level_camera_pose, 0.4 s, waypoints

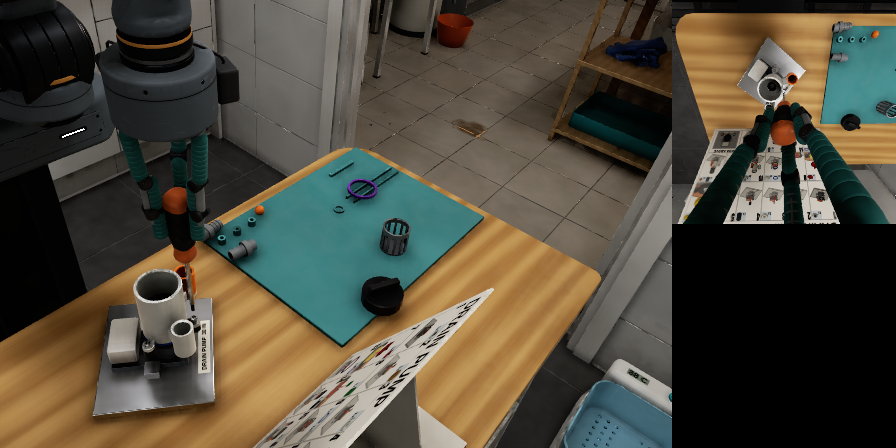R -141 425 479, 0 100 2, -3 -2 100, 31. Base. Camera 672, 5 65 75, 100 -8 0
R465606370500600502497498600031 B500500500

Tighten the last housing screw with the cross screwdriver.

R465607370499600501418498558018
